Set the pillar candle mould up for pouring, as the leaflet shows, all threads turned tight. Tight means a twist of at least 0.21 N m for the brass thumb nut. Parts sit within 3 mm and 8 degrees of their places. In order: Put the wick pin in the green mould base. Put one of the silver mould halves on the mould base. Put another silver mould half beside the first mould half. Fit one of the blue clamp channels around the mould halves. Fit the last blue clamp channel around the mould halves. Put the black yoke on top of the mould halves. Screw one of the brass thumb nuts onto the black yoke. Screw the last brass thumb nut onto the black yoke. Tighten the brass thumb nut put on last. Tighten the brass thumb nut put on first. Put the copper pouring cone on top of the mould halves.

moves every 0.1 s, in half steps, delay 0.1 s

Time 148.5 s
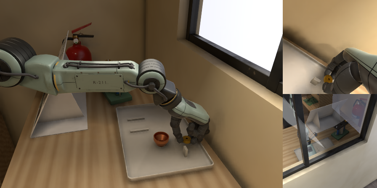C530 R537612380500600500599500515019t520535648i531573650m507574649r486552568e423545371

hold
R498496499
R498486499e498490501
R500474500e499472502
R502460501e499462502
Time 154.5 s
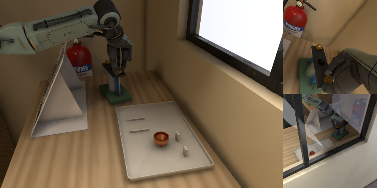C530 R478583451500600500535500594019t519535648i531573650m508574649r486552568e393537391

R498500499498556499500
R498500499499556498500
R500500500501552498500
R500500500501532498500
hold
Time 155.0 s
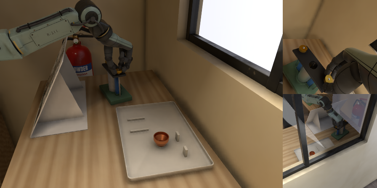C530 R478583452500600500573500568019t519535648i531573650m508574649r486552568e383542391

R500500500500502500500
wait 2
Rt501509498i499495499m500495499
R501500502t500503500i500498500m500498500
R505502506t500499500i500501500m500501500
R508504507
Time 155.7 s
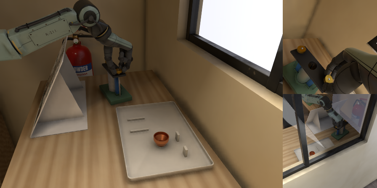C530 R479583452500600500574500567020t518534649i531573650m508574649r486552568e383542392

R512504510i500502500m500502500
R510504514t500502499i500502500m500502500
R503504526t500503499i500504500m500503500
R498504541500500500500t501502499i500509500m500507500r500498503
R511504545t503503499i500510500m500509500r501497507
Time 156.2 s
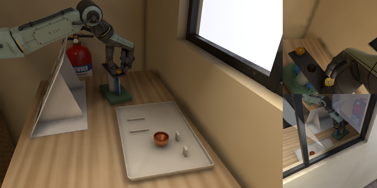C530 R479583456500600500574500567035t517523649i531577650m508577649r486552568e385540395

R532500539t503504499m500507501r501497508
R543500515t500506499r500499507
R547500491r500500505
R535500467r500500503
R517500453t495499500
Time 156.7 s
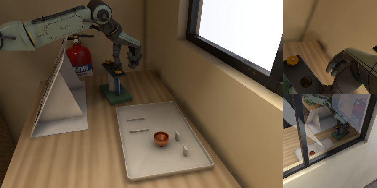C530 R488584461500600500574500567037t524529648i531585650m508585650r486549578e393535398

R489500453t494496500
R468502461t496493501r500500501
R455504484t499491501
R453502509t501493501
R465500531t503496501
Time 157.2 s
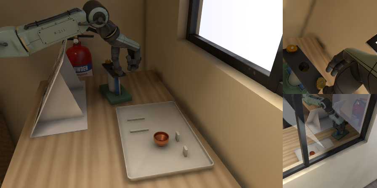C530 R483583452500600500574499567042t515525648i531585650m508585650r487549580e386541393

R484500545t504499501
R509500545
R531500535t502503500
R543500511t500504500
R545500489t499505499
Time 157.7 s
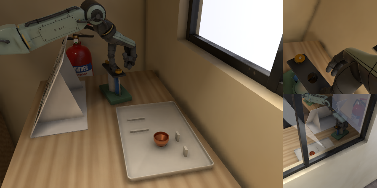C530 R484583462500600500574500567045t522521649i531585650m508585650r487549580e390536398

R533500466t495505499
R517500453t493502499
R492502451t492497500
R469504459t494494501
R453504482t497492501
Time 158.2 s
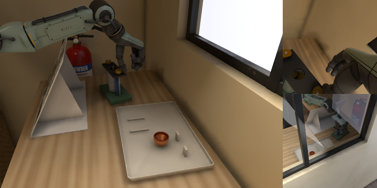C530 R488583453500600500574500567035t517531647i531585650m508585650r487549580e390538394

R452502506t500494501
R465502531t503496501
R484502545t504499501
R510500543t505502500
R529500536t506507500
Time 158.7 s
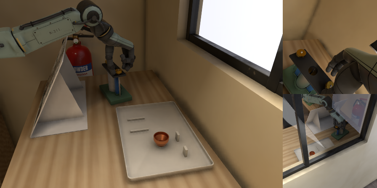C530 R480584458500600499574500567051t513515649i531585650m508585650r487549580e386539396

R542498519t508514499
R547500496t501515499
R537500469t497510498
R519500451t496505499
R492500450t495500500
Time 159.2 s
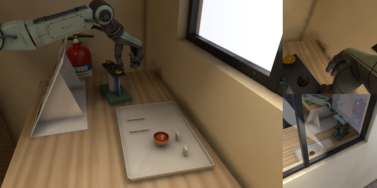C530 R489583458500600500574500567034t524532648i531585650m508585650r487549580e393535396

R468502461t496496501
R455504484t498492501
R451504508t500490502
R461502532t504491502
R482500547t507496501
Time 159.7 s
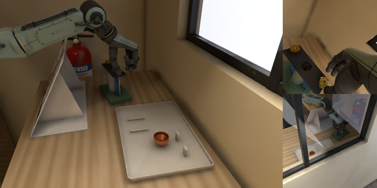C530 R481584453500600500574500567042t513524648i531585650m508585650r487549580e385541393

R509500547t507501500
R531500537t505504500
R542502513t502505499
R544500493t500504499
R527500487t497503499
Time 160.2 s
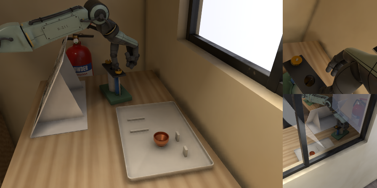C530 R486584462500600500574500567042t525525649i531585650m508585650r487549580e392535398

Rt495501500
Rt495500500
Rt496499501
R501500496t496497501
R507500477
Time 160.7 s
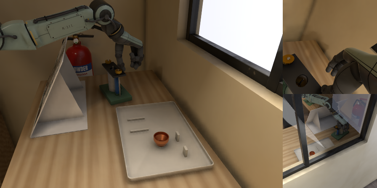C530 R488583461500600500574500567038t520528648i531585650m508585650r487549580e393535398

R507500458t497496500
R489502455t497494500
R469502463t499493500
R456500487t501495501
R455500509
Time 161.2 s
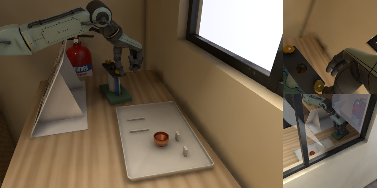C530 R485583452500600500574499567042t517524648i531585650m508585650r487549580e387540393

R468502530t502500500
R487500544t503502500
R512500543
R531500535t502505500
R542500513t500506499
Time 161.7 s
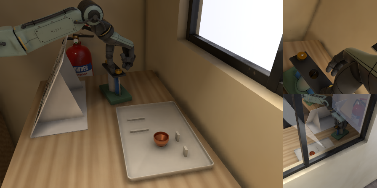C530 R481584461500600500574500567046t521520649i531585650m508585650r487549580e388538397

R545500491t498506499
R535500467
R517500451t495500500
R492502451t495496500
R468504461t496494501
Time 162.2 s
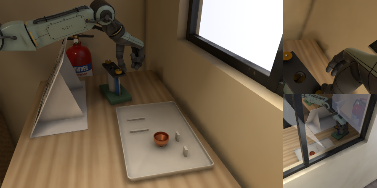C530 R489583455500600500574500567034t520532648i531585650m508585650r487549580e392537395

R455502484t498493501
R454502507t501493501
R465500531
R484500545t504499500
R510500543t504502500
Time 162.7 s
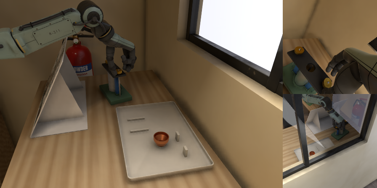C530 R479583456500600500574500567046t517521649i531585650m508585650r487549580e385540395

R531500535t503504500
R542500513t501506500
R545500491t499506499
R533500466t495504499
R517500451t493502499
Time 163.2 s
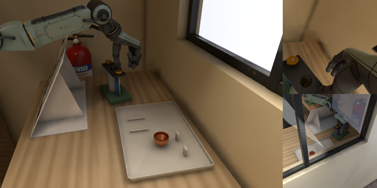C530 R488583461500600500574500567038t524528648i531585650m508585650r487549580e393535398

R492502451t494497500
R468504461t495494501
R455502484t499493501
R454500507
R466502529t503497501
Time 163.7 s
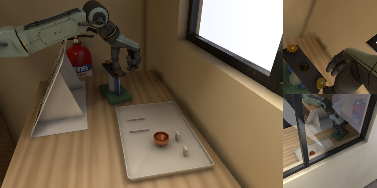C530 R483583452500600500574499567041t515525648i531585650m508585650r487549580e386541393

R484502545t504500501
R509500545
R531500535t503505500
R544500513t501506499
R547500491t499508499
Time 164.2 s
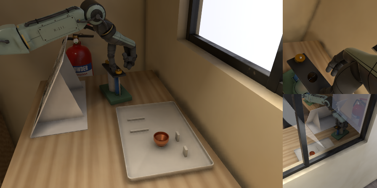C530 R483583462500600500574500567045t522521650i531585650m508585650r487549580e390536398

R535500467t496506499
R517500453t495501500
R490502451t494498500
R468502461t496495500
R454502486t499494501
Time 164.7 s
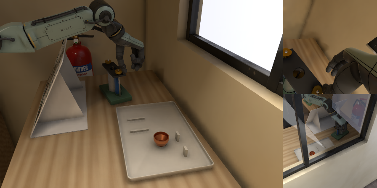C530 R488583453500600500574500567035t517531648i531585650m508585650r487549580e389538393

R453502509t501494501
R467502532t504496501
R486500546t505499500
R509500545t505503500
R531500535
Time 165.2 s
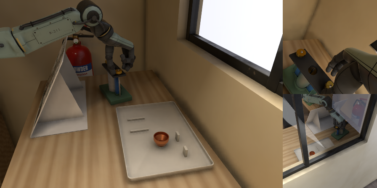C530 R480584459500600500574500567046t519520649i531585650m508585650r487549580e386539396

R542500513t501506499
R544500495t499505499
R531500488t495505499
Rt495502500
Rt496500500
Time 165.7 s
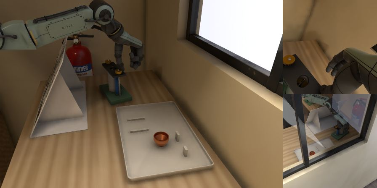C530 R489584461500600500574500567039t521528648i531585650m508585650r487549580e393535398

Rt499498500
hold
Rt500497501
R502500488t500497501
R506500468t500497501
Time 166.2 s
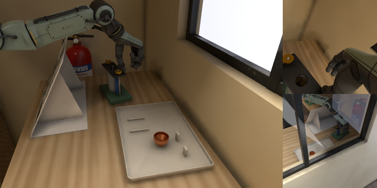C530 R489583460500600500574500567038t519528648i531585650m508585650r487549580e393535398

R498500458t499495501
R479502458t499493501
R460504473t500491501
R451502496t502491501
R458500521
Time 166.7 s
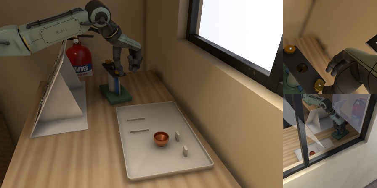C530 R484584452500600500574500567043t517524649i531585650m508585650r487549580e386540393

R475502540t503499500
R499502544t502501499
R520500537t502503499
R535500521t501505499
R543500503t499506500
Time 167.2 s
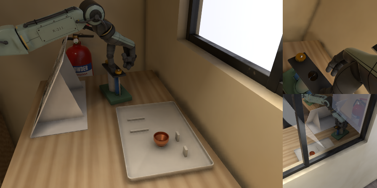C530 R482584461500600500574500567046t522520649i531585650m508585650r487549580e389537398

R539500481t497505500
R527500458t493505500
R507500450t492500500
R481502454t493496500
R461502471t496493500
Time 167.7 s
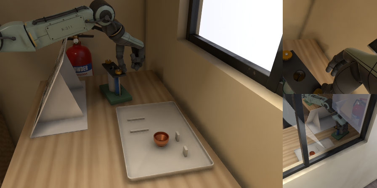C530 R489583455500600500574500567034t518532648i531585650m508585650r487549580e391537394

R451502496t499493501
R458502521t502494501
R473502540t504497501
R499500544t505501500
R521500540t505504500
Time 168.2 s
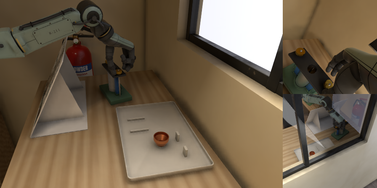C530 R479584457500600500574500567047t516519649i531585650m508585650r487549580e386540395

R537500524t503507499
R545500503t500509499
R542500479t497507499
R527500458t495504500
R505500451t495500500
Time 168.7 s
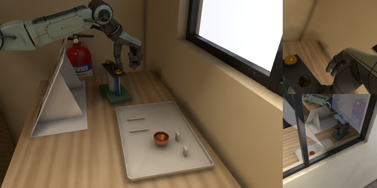C530 R489583460500600500574500567036t523530648i531585650m508585650r487549580e393535397

R478500456t496497500
R461502476t498494501
R454502499t500493501
R458502521t503493501
R471502539t506496501
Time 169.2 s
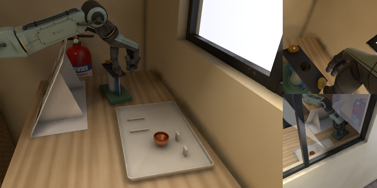C530 R482583453500600500574500567041t513525648i531585650m508585650r487549580e385541393

R494500546t507500501
R520500544t506504500
R538500526t503506500
R546500501t500506499
R538500478
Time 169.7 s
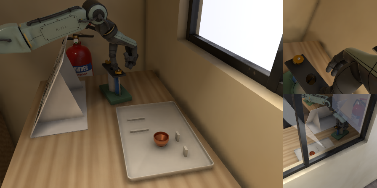C530 R485584462500600500574500567044t524523649i531585650m508585650r487549580e391536398

R525500460t495504499
R504500453t494499500
R478502456t494496501
R461504471t496493501
R451504496t499492501
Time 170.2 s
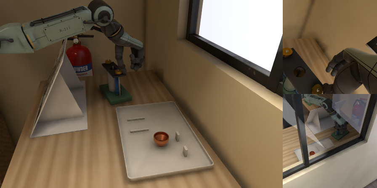C530 R487583453500600500574500567034t517532648i531585650m508585650r487549580e389539393

R458504508t502491501
Rt506495501
R494500505t505499501
Rt504500500
Rt502502500
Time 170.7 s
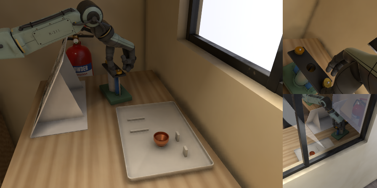C530 R480584454500600500574500567045t519522649i531585650m508585650r487549580e385541393

Rt501503500
R499500498t500504500
R492496491
R488492486500496500500t500503499
R491492489500472500500
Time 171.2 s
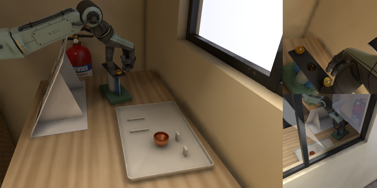C530 R479583452500600500574500568041t520525649i531585650m508585650r487549580e383542392

R497494495500448500500t499501500
R502496499500436500500
R502500501499432502500
R502500501499430502500
R502498501499430502500
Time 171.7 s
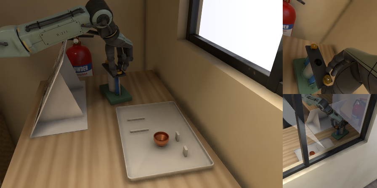C530 R479582451500600499529500596040t520527649i531585650m508585650r487549580e396535392

R502498501500430500500
R500498500502434501500
R500498500501444502500
R502498501499454502500
R502500501499458502500
